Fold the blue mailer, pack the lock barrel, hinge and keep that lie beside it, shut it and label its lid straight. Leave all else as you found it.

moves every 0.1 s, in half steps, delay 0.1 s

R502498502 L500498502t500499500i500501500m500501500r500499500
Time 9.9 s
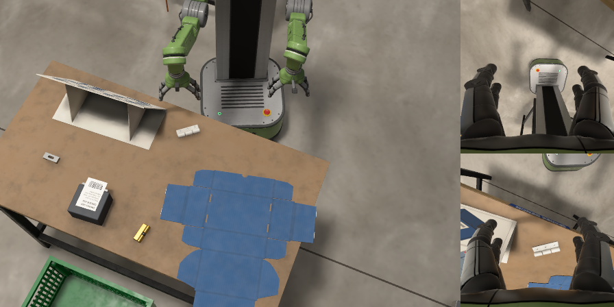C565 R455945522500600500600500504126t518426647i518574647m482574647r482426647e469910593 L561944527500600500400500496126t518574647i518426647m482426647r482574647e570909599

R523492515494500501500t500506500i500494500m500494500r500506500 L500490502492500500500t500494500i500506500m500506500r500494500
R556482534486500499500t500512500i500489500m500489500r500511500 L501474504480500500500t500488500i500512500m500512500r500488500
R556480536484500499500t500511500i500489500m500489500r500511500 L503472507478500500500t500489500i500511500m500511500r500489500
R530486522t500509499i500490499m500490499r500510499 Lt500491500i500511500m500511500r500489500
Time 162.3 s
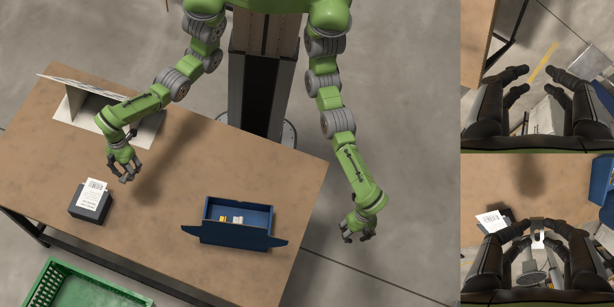C565 R417913424507596473588482456018t518483646i518517647m482517646r482483646e455888496 L608930377502599486599500514025t518521647i518479646m482480646r482521647e592887459

R500542502e498544498 L500542502e501544496
R500542502e498544498 L500540502e500544498
R501538504e498542498 L499536504e501542496
R502524502e499530496 L501526504e501532496
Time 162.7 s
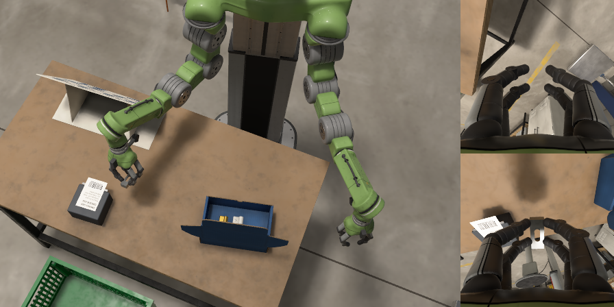C565 R417922424507596473588482456018t518483646i518517647m482517646r482483646e455897496 L608939376502599486599500514025t518521647i518479646m482480646r482521647e592896459

R502510502e499514496 L502510502e501516496
hold
hold
hold
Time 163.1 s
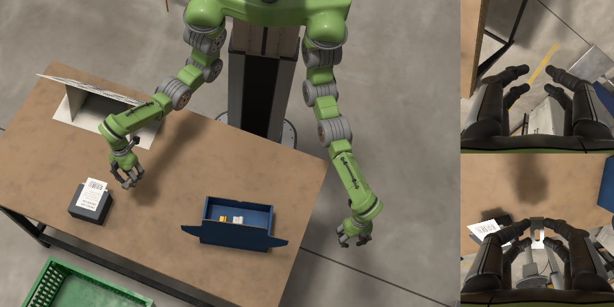C565 R417924424507596473588482456018t518483646i518517647m482517646r482483646e455899496 L608941376502599486599500514025t518521647i518479646m482480646r482521647e592898459

hold
R541506488502496502500
R582512476504492503500
R606514469503492505500
R606512469503492505500
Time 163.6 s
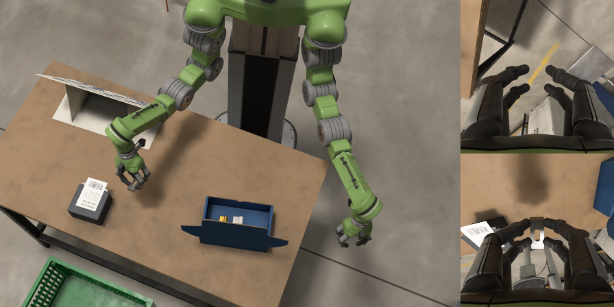C565 R428926421506597475590484459018t518483646i518517647m482517646r482483646e461901496 L608941376502599486599500514025t518521647i518479646m482480646r482521647e592898459

R604514470503490505500
R602514470504490503500
R602514470504490503500
R602514470502492502500e537510481
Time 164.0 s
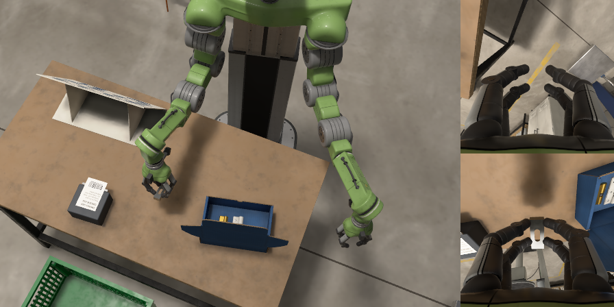C565 R449929415504597478593488464018t518483646i518517647m482517646r482483646e470902494 L609941376502599486599500514025t518521647i518479646m482480646r482521647e592898459

R602514470502492502500e537510479
R602514470504490503500e536508475 Le501500496
R602512470504490503500
R602514470504490503500
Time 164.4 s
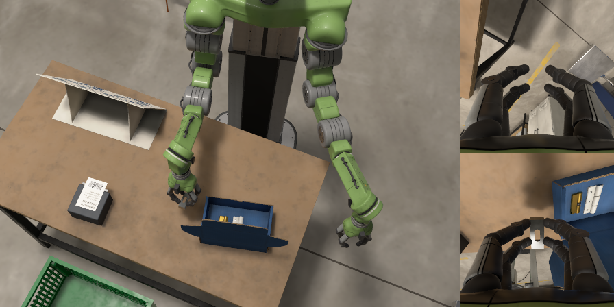C565 R471932408502598480595492470018t518483646i518517647m482517646r482483646e478904489 L608941376502599486599500514025t518521647i518479646m482480646r482521647e592898459

R602514470501492504500
R602514470501492504500
R602514472502490502500
R602512470504490503500
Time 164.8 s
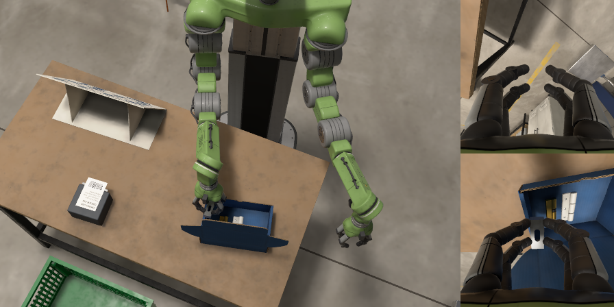C565 R492935402500599483597496476018t518483646i518517647m482517646r482483646e487902483 L609941376502599486599500514025t518521647i518479646m482480646r482521647e592898459

R602514470504490503500
R602512470502492502500
R602514472502492502500
R593512472502492502500
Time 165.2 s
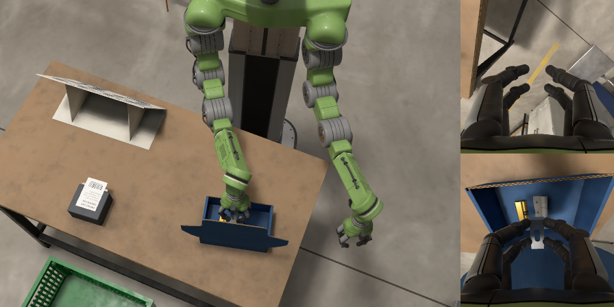C565 R513939395499599486598499482018t518483646i518517647m482517646r482483646e497898475 L609941376502599486599500514025t518521647i518479646m482480646r482521647e592898459

R560506484500494502500
hold
hold
hold
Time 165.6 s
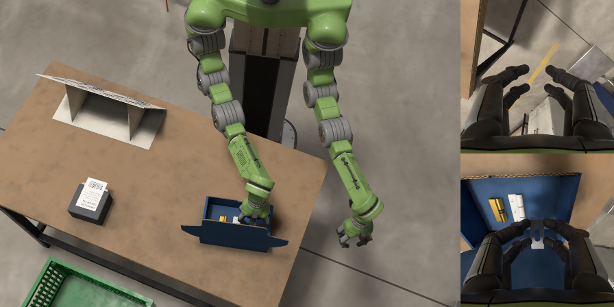C565 R524940392497599487599501485018t518483646i518517647m482517646r482483646e502896472 L609942376501599486599501514025t518521647i518479646m482480646r482521647e592898459

hold
hold
R496500501
hold
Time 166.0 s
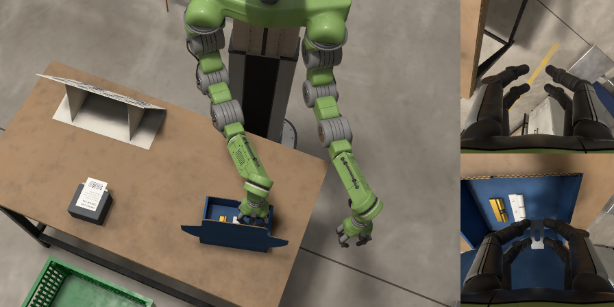C565 R524940392498599486599500485018t518483646i518517647m482517646r482483646e501896472 L609941376502599486599500514025t518521647i518479646m482480646r482521647e592898459

hold
hold
R496540499509500498500t500520491i500473488m500474487r500526488
R496580497517498497500t500525487i500465482m500466481r500533482
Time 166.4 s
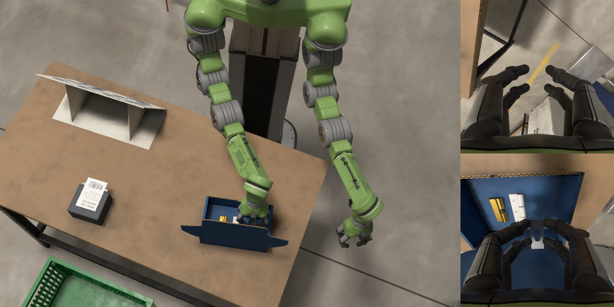C565 R523940392498599486599500485018t518483646i518517647m482517646r482483646e501896471 L609941376502599486599500514025t518521647i518479646m482480646r482521647e592898459

R495600497519498496500t500526487i500464481r500534482
R496590497515500497500m500465481
R496568501t500526487
R497542504502500498500t500520491i500472487m500473487r500527488
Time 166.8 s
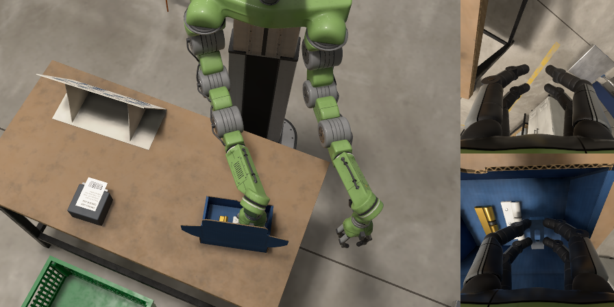C565 R523960391500600500599500485017t518483646i518517647m482517646r482483646e501899466 L609942376502599486599500514025t518521647i518479646m482480646r482521647e592898459

R499520506t500507498i500490497m500490497r500510497
Rt500499500i500501500m500501500r500499500
Rt500499500i500501500m500501500
Rt500498500i500501500m500501500r500498500
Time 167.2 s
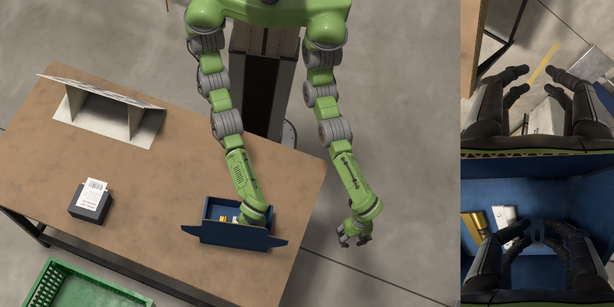C565 R523963391500600500599500485021t518482647i518519647m482519646r482482646e501900466 L609941377502599486599500514025t518521647i518479646m482480646r482521647e592898459

Rt500498500i500501500m500501500r500498500
Rt500496499i500503499m500503499r500496499
Rt500497499r500496499
Rt500499500r500496500
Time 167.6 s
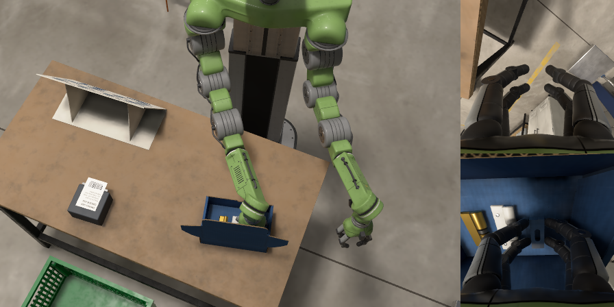C565 R523964391500600500599500485026t518478646i518521647m482521646r482480645e501900466 L609941376502599486599500514025t518521647i518479646m482480646r482521647e592898459

Ri500501500m500500501r500497501
Rm500499500r500497501
Rm500499500
R498496502
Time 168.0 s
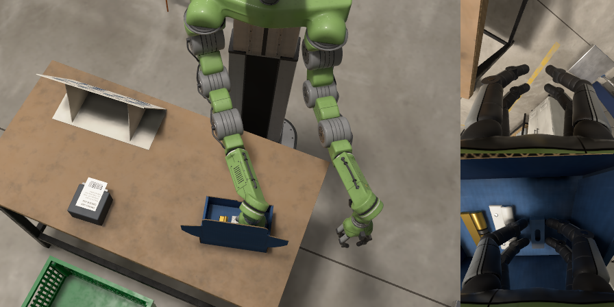C565 R523964391500600500599500485028t518478646i518522646m482522646r482477646e501900466 L609941376502599486599500514025t518521647i518479646m482480646r482521647e592898459

R497480504
R497460504498500500500r500500501
R499440504494500501500t500499500i500502500m500501500r500501500
R499426504489500502500i500501500r500501500
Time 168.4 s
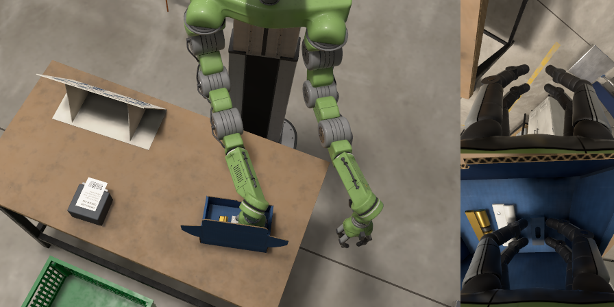C565 R523959391500600499599500485028t518478646i518522646m482522646r482476647e501898467 L609941376502599486599500514025t518521647i518479646m482480646r482521647e592898459

R499418506483500503500i500501500
R499420506481500504500m500501501
R497450505487500503500
R497480504
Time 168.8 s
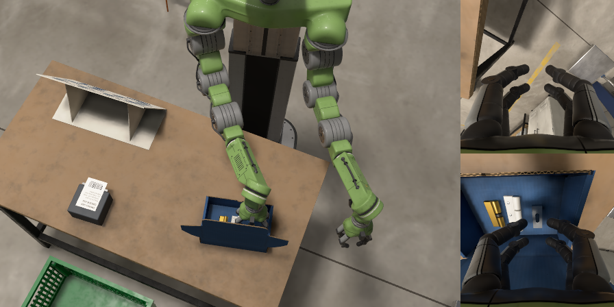C565 R523943391498599487599500486030t518477646i518523647m482523646r482477646e501897472 L609941376501599486599501514025t518521647i518479646m482480646r482521647e592898459

hold
hold
hold
Rt500499500
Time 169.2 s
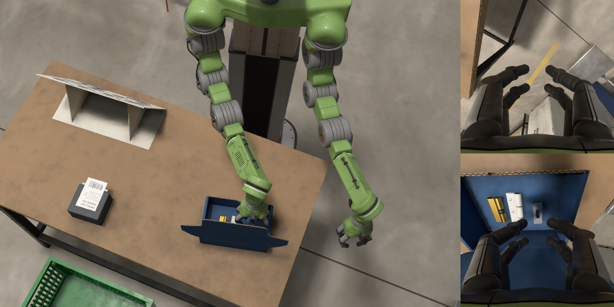C565 R523942391498599486599500485030t518477646i518523647m482523647r482477646e501897472 L609942376502599486599500514025t518521647i518479646m482480646r482521647e592898459

hold
R499498504
hold
hold
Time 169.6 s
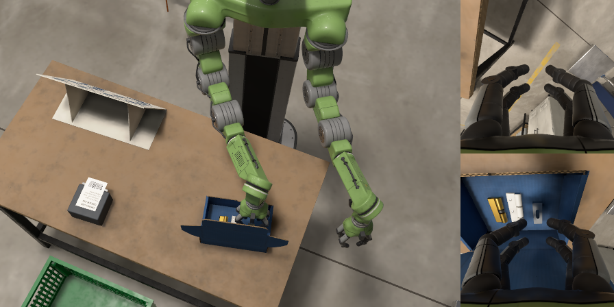C565 R523942392498599486599500485031t518476646i518523647m482523647r482477646e501896472 L609941376502599486599500514025t518521647i518479646m482480646r482521647e592898459

R463490513495486497500t500497500i500503500m500503500r500497500 L481490502495514503500t500503500i500498501m500497501r500502500
R426480524491472494500i500504500m500504500 L465482501488526508500t500506500i500494501m500493501r500506500
R402476531489464492500i500503500r500497500 L454476503486534509500t500506500i500494500m500494500
R400474531489462492500 L454476503486534509500
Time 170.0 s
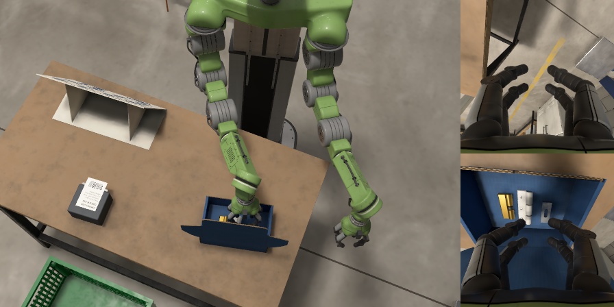C565 R512939394504598481600496501037t518473646i518527647m482527647r482474646e493901479 L603939376495598480600505499035t518526647i518475647m482474647r482525647e591900461

R402476529489462492500 L457478499486534509500
R407478528489464492500 L462482498488534510500
R407478528491464492500 L462482498488534510500
R407478528491464492500 L460480498485534511500
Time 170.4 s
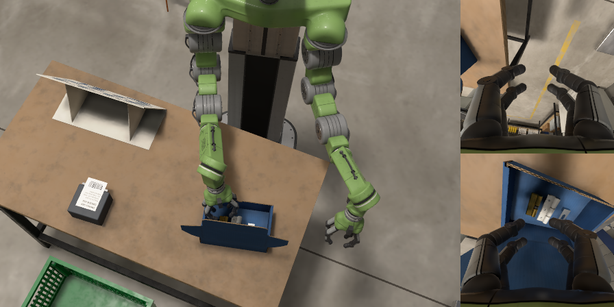C565 R493934400516596476596491528037t518473646i518527647m482527647r482473646e482905486 L594935375483595474596510474038t518527647i518473646m482473647r482527647e591901463

R405476528489462492500 L457480499485534511500
R407476528489464492500 L459480500488534510500
R410476520489464492500 L459478500488534510500
R420478512487464491500 L460480498486534509500
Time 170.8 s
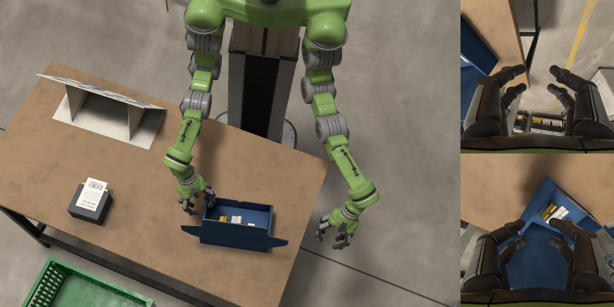C565 R474929404528592474585489552037t518473646i518527647m482527647r482473646e472904488 L586931374470591471586513451038t518527647i518473646m482473647r482527647e590902463

R433476499484466491500 L460482498485534511500
R448476485482470488500 L460482498487532512500
R461476472480472488500 L462480498488532510500
R471474460478472487500 L460480498486534509500
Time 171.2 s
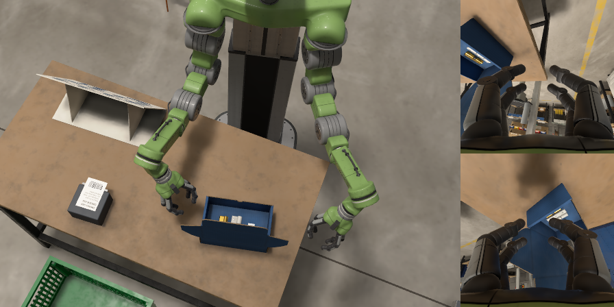C565 R463925401542586471569490571037t518473646i518527647m482527647r482473646e463902485 L577927373457585471571512431038t518527647i518473646m482473647r482527647e590902462

R481474453477474485500 L460478498485534511500
R486474450475474485500 L460480498485534511500
R486476448475476485500 L460480498486534509500
R488478451477478485500 L462482498488534510500
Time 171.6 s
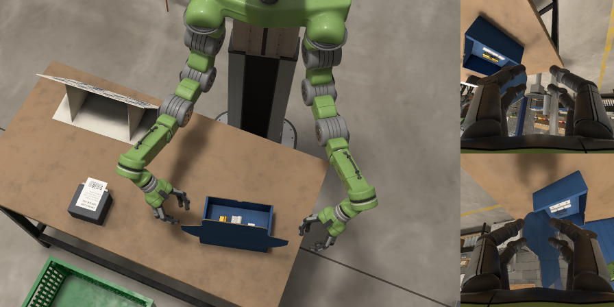C565 R460919390557576468553496585037t518473646i518527647m482527647r482473646e456898476 L568923372445579475551509415038t518527647i518473646m482473647r482527647e590900460

R492484468484486491500 L462478498488534510500
L460480498486534509500
L459480500485534511500
L463480501487530512500
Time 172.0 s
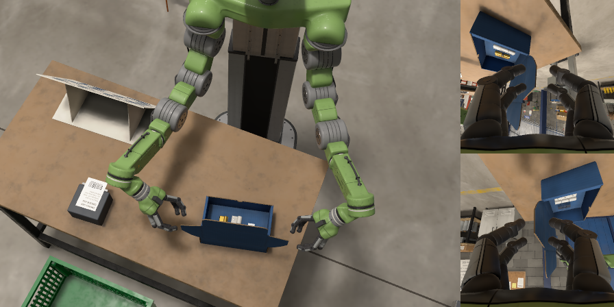C565 R459918386562571467547500588037t518473646i518527647m482527647r482473646e453896473 L559919371434573482529503404038t518527647i518473646m482473647r482527647e589897455

L477486501493520507500
hold
hold
hold
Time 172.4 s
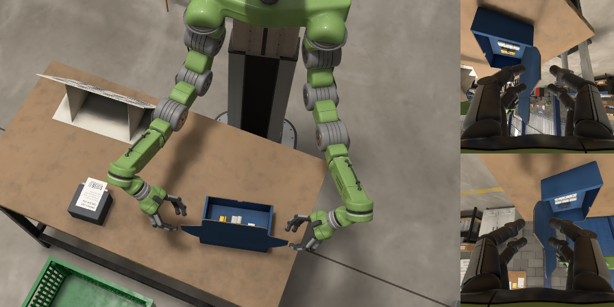C565 R459918386562571466548500588037t518473646i518527647m482527647r482473646e453896473 L556918371431571486520500402038t518527647i518473646m482473647r482527647e589896453

hold
hold
R504498503 L502498502
R504500501 L504498503
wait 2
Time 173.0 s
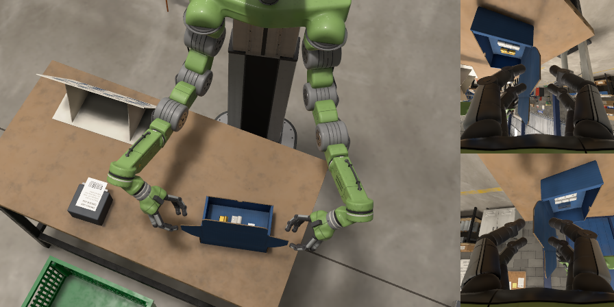C565 R459918386562571466548500588037t518473646i518527647m482527647r482473646e453896473 L557918371431571486520500402038t518527647i518473646m482473647r482527647e589896453

hold
R513510498t500504500i500496500m500495500r500504500 L487510502t500495500i500504500m500504500r500495500
R524524493t500510500i500495500m500494500r500510500 L473524501t500494500i500510500m500510500
R529532488t500505500i500495500m500494500r500505500 L465532499t500494500i500505500m500505500r500494500
R529532488t500505500i500495500m500494500r500505500 L466532497t500494500i500505500m500505500r500494500
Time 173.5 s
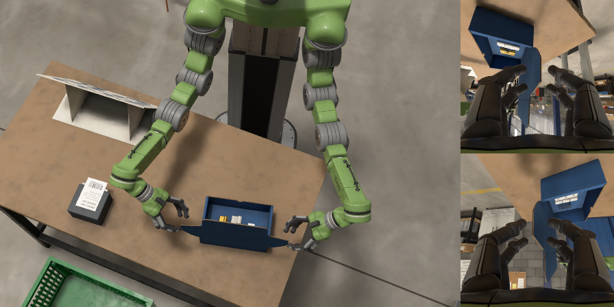C565 R462921384562571466548500588027t518480646i518523647m482523647r482479647e455899473 L553921371431571486520501402027t518522647i518479647m482479647r482523647e587898454

R531532488i500495500m500495500r500503500 L468530498t500498500r500498500
R529530490t500505500i500495500m500494500r500505500 L469530500498498500500t500493498i500510497m500510497r500491497
R519516498498504500500t500505500i500495500m500494500r500505500 L481518504498494500500t500497500i500502500m500502500r500497500
R509504506498508498500t500505500i500495500m500494500r500505500 L492506509498492502500t500495500i500504500m500504500r500496500
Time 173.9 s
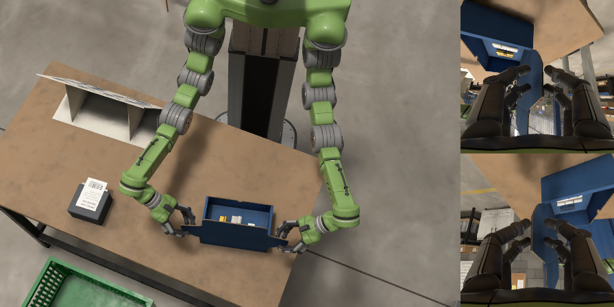C565 R468928381562571467548500588017t518484646i518518647m482516647r482483647e458902473 L547928370431571485521500402015t518516646i518485645m482485645r482516646e584902455

R502496511500510500500t500505500i500495500m500494500r500505500 L500496510500490502500t500497500i500502501m500502501r500498501
R502498511500512500500t500499500i500495500m500494500r500505500 L502498511500488500500t500495500i500503501m500504501r500496501
R507498516500520500500t500499500i500495500m500499499r500505500 L501498516500478500500t500501500i500504500m500504500r500496500
R510500520500532500500i500495500r500505500 L497498524500468500500t500501500i500504500m500499500r500495500
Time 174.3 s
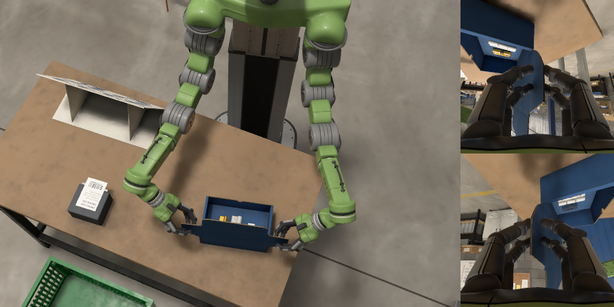C565 R469928383559571461555500584010t518485647i518512647m482512648r482489647e460906477 L546928371432571479529500404010t518513647i518487647m482487647r482513647e584907460

R513498525500538500500i500495500r500505500 L494500529500462500500i500505500m500499500r500494500
R515498526500540500500i500495500r500505500 L492498529500462500500i500504500r500495500
R518498522500540498500t500508497i500493497m500491497r500507497 L490498527500462500500i500505500r500495500
R521500519500538498500t500518492i500481489m500477490r500519489 L487500524500460502500t500493497i500506497m500508497r500493497
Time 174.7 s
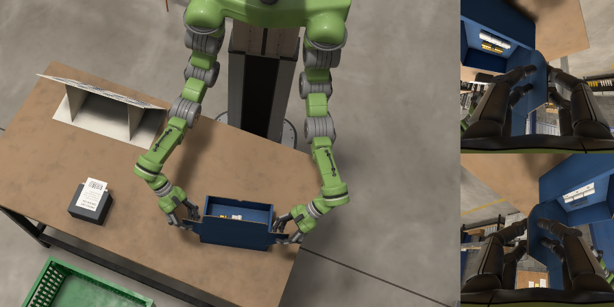C565 R471928387546571447575500566007t518483648i518506647m482514647r482495647e466915488 L546927376440571462553499415009t518517648i518492647m482485647r482507647e581915472

R523500517500538500500t500527486i500472480m500466480r500529479 L485500522500460502500t500482493i500519490m500522490r500481489
R523500515498540500500t500525487i500473481m500464478r500531478 L483500521500462502500t500474487i500528481m500533481r500471480
R524500513496540499500r500532477 L481500521498462502500t500475487i500527481m500534479r500468477
R524500513496538499500i500473481m500468480 L480500518498460502500t500477487m500532480
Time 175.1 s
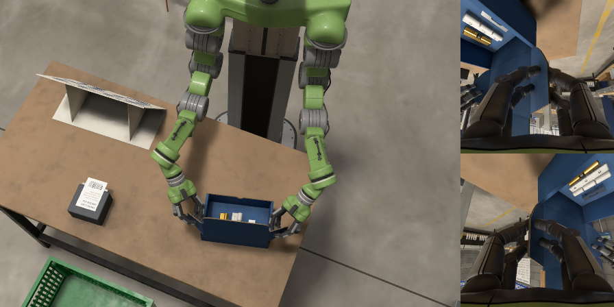C565 R474928390530570436590500543000t518489646i518502644m482509645r482496645e473921497 L543928380452570447574500433000t518511646i518498644m482490645r482504645e577920482

R524500511496538499500t500522488r500531478 L480500518498460502500t500478488i500528480m500531481
R525500509494538499500r500531479 L478500518495462503500r500469478
R527504510492538498500 L478504518491462504500m500530482r500469479
R526506511488536498500 L478506518489464504500
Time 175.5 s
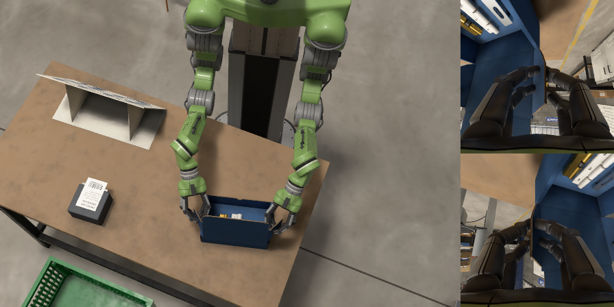C565 R477928392511568428599501516000t519489645i518502644m482508645r482495646e479925504 L541928383469568434590499457000t518511645i518498644m482492645r482505645e574924491

R526506513484534499500 L480508520485466505500
R526508513482534498500 L478510520482468507500
R526510511480534498500 L478512520482468509500
R524512511480530500500m500471482r500533478 L480514520482468509500
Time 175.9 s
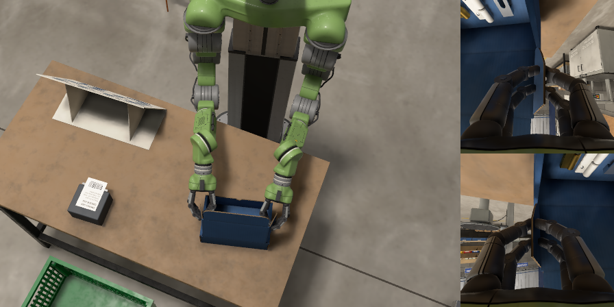C565 R481929394492560420600499490000t519489645i518502644m482507645r482494646e483929513 L538929386485560421598500481000t518511645i518498644m482493645r482505646e572929499

R520516514475518501500 L486518520476480507500t500479489m500527483r500467478
R513520517471506504500i500472480m500472482 L492524521471494504500
R509526518468500506500 L498528522469502504500
R507526518468498508500 L498530520469504504500
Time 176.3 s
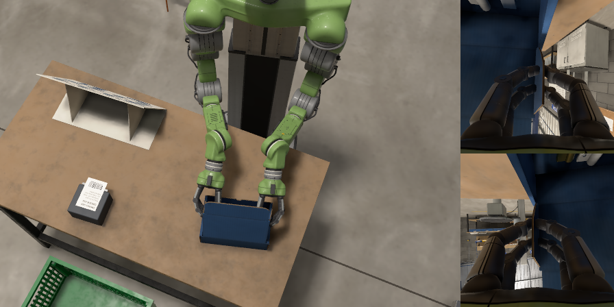C565 R483932397482545413598497478000t519490645i518502644m482506645r482493646e483935524 L537932389493544411600503493000t518510645i518498644m482493645r482506646e576934510

R507528516468494508500 L499532516467504501500
R505528513467492510500 L499534514467506500500
R503532515469492510500 L502538513467508500500
R503530513471494510500 L502536511469508500500
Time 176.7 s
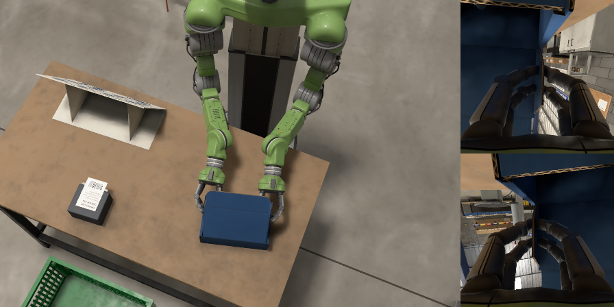C565 R483936401483523404598497481000t519490645i518502644m482506645r482493646e481939535 L537935393490523403599503490000t518509645i518497644m482493645r482506646e581939520

R505522507482496509500t500520489i500471479m500473482r500534476 L500528508482506498500t500482490r500466477
L500518502
R502504498498498502500 L500512498498500498500
hold
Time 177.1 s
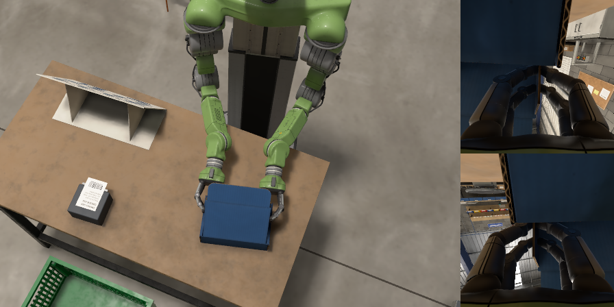C565 R483939402484512402599498484000t519491645i518503644m482506645r482493646e481941539 L538938394487512402599502487000t519508645i518496644m482493645r482506646e583941523

hold
L500510498501502496500t500487494i500524486m500520489r500473484
Rt499519490m500474483 L502510498501504494500t500496498i500509496m500507497r500490496
L502510498501504494500t500501500i500500501m500499500r500500501
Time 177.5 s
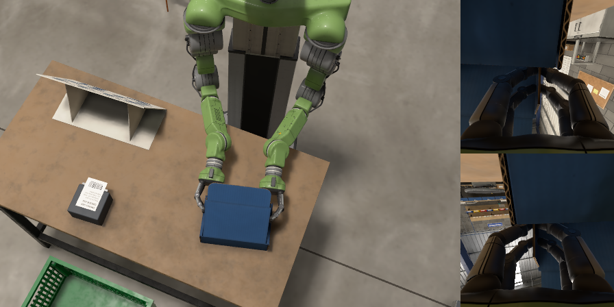C565 R483939402484511402599498484000t519491645i518503644m482506645r482493646e481941539 L538938394487511401599502487000t519508645i518495644m482493645r482506646e583941523

L503510496501504494500t500501500i500499500m500499500r500501500
L503510496501504494500t500502500i500499500m500498500
L505506505501504494500t500502500i500499499m500498500r500501499
L514496544501504496500t500506500i500493499m500494500r500506499
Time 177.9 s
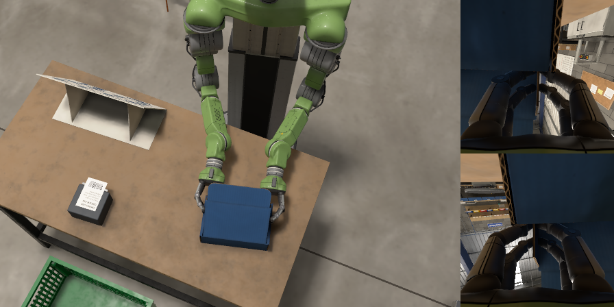C565 R484939402484512402599498484000t518491645i518503644m482506645r482493646e481941539 L538939394484512402599499484002t519511645i518492645m482491645r482509647e583940524

L517484585t500513501i500484500m500487501r500516499
L509458598506498509500t500518501i500477500m500482501r500520500
L495432585512494521500t500516501i500481501m500483501r500518500
R500502500502500502500 L485412562517490528500t500508500i500490501
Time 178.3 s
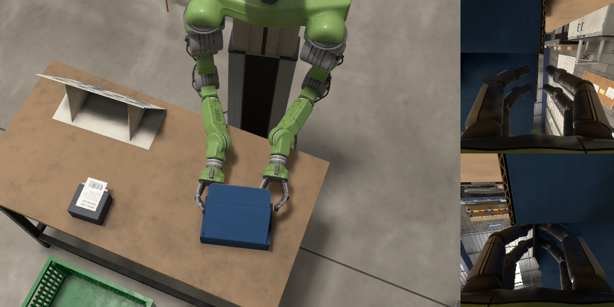C565 R484939402485512402599498484000t518491645i518503644m482506645r482493646e481941539 L540934410484514402599503484036t519527646i518475645m482477646r482525646e592936535

R500502500 L479408545520488531500t500503500m500494500r500505500
L476406526520488533500
L476408509520490533500
Rt500518491i501470479r501535476 L476408499522490533500
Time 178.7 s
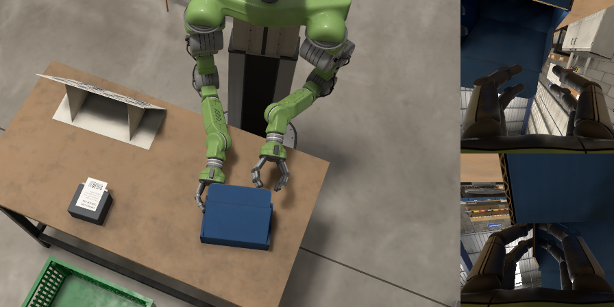C565 R484939402484512402599498484000t518491645i518503644m482506645r482493646e481941539 L536916418487524404596526493047t519532646i518468646m482468646r482532646e589934528

L476408497522488533500
L475410495522488533500
L472416488522488533500
L464430468522488531500
